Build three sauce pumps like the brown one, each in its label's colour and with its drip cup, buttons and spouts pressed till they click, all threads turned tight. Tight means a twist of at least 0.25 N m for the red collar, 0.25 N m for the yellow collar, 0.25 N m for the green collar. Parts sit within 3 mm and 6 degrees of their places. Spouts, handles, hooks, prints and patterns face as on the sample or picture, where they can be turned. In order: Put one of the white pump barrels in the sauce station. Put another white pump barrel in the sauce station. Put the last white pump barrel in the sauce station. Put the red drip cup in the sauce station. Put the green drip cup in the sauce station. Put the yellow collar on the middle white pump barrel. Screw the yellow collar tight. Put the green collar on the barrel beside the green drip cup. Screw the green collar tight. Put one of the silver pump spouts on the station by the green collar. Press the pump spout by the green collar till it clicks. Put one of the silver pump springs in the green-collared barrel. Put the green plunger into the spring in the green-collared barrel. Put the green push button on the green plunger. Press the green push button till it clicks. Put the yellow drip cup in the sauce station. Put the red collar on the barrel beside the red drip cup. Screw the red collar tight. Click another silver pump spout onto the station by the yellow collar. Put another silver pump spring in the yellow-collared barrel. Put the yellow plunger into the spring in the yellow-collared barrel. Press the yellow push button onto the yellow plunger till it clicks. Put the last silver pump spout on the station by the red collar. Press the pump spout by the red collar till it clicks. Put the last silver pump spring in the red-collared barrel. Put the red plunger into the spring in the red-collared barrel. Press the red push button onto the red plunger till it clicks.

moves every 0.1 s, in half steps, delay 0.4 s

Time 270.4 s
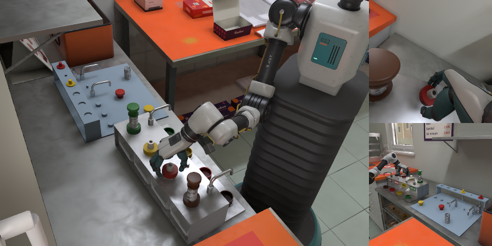C542 R501730443500600500408500461056t514511624i524582626m506582625r490540562l479539556e574713507

R502496499499382498500
R502496501499384498500l500501501
R502494501499386498500
R502496501499386498500t500505500i500495500m501495500
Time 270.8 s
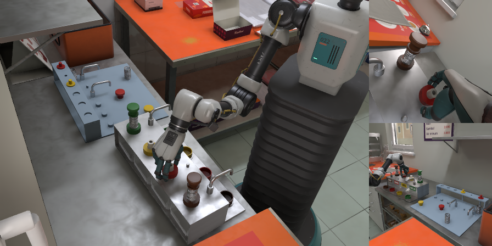C542 R501730443499600501465500406056t515511624i524582626m506582625r490540565l479538558e557711518

R502494501499396498500
R502494501500408500500t500505500i500495500m500495500
R504494501500428500500t501500500i500499500m500499500
R504496501500482500500t501504500i500497500m500498500r500500499
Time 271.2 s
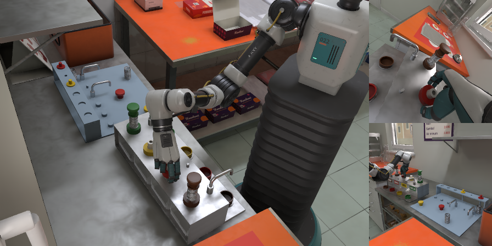C542 R501730443499600500544500410056t515511624i524582626m506582625r490540566l478539560e544699512

R503496503500540500500t501509499i499495499m500496499r500500497l501500498
R504498505500576500500t501515497i499492498m500493498
R503496503500596500500t502514498i499493499r500500497l501500497
R504496501500610500500t503513498i499491499m500493498r500500497
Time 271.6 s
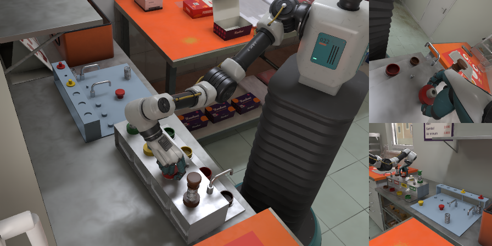C542 R501730442500600500586500449047t515515625i524577626m506577625r490540566l478539560e540687501

R504496501500618500500r500500497l500500498
R506496500500618500500t503511499i499492499m500494499r500500497l500500498
R506496498500618500500t504509499i499494499m500495499r500500497l500500498
R504496499501616502500t504507499i500495499m500496499l500501498
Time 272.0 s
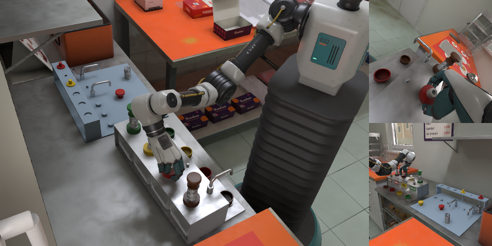C542 R501730443500600500547500412042t513518624i524576625m506575625r490540562l479539557e546702515

R504496499501618502500t504505500i500496500m500497500r500501498l500501498
R504496499501618502500t504504500i500497500m500498500r499502500l500501499
R504496499501616502500i499496500
R504498499501618502500i499497500r500501502l500500501
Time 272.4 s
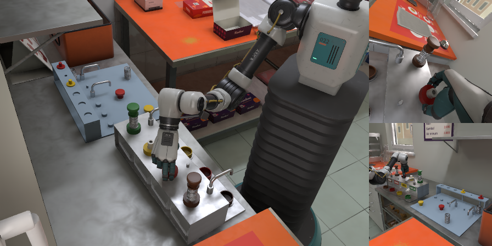C542 R501730443501600500468501405042t513518624i524576625m506575625r491540559l479539554e561713516

R503498497501616502500t502504500m500499500r500500502l500500502
R505496496502618501500t502503500r500500502
R503496497502618499500r500499502l501499502
R503498497502618499500t502503500i500498500r500499502l501499502
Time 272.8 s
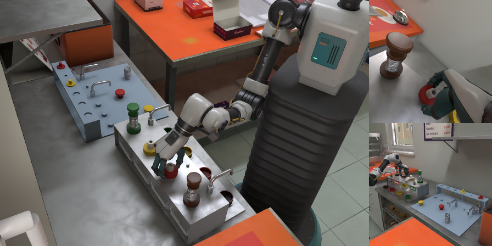C542 R501730443501600500409501458044t515517625i524576626m506575625r490541559l478541553e575712504

R502498499502614501500i500498499
R504496499502598501500t501502500i500499500m500499500r500500501l500500501
R502494499501526502500t500501500m500499500r500500499l500500499
R502494499500446500500t500499500i500501500m500501500
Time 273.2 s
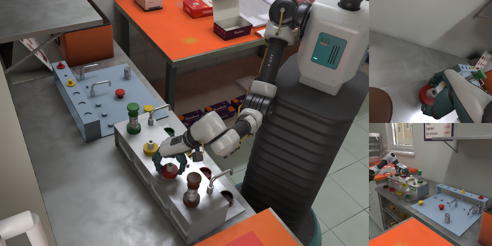C542 R501730443501600499408501538044t515516625i524576626m506576626r490541561l479540555e573702491

R505496503500398500500t500497500i500503500m500503500
R505496503500386500500t500495500i500505500m500505500
R504496501501384502500i500506500m500505500r500500502l500500502
R502496499501386502500i500504500
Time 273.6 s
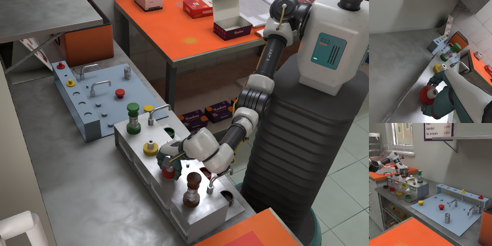C542 R501730443500600500430500571046t515516625i524576626m506577626r490541562l479540556e571697487

R500496500501384502500r500500502l501499502
R501496502500382500500t500500499r500500502l500500502
R502496501500384500500i500499500r500500502l500500502
R504496501498384501500r500500502
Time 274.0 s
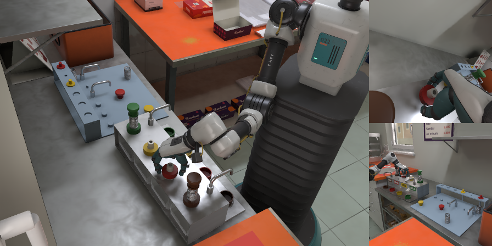C542 R501730443500600500400500501056t515511625i524582626m506582626r490540562l478539556e577710500

R504496499499384498500m500500499
R502496501499382498500
R502496499499384498500
R502498501499384498500
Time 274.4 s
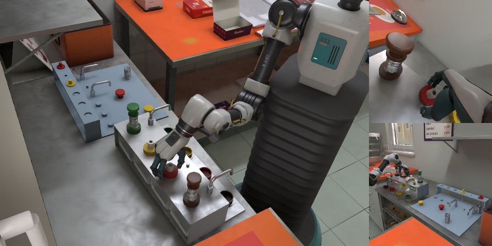C542 R501730443500600501430500428056t515511624i524583626m506583626r490540565l478539559e567714513

R502496501499386498500
R501494502499388498500t500505500i500496499m500496500
R502494501499396498500m500495500
R502494501500410500500t500505501i500495500
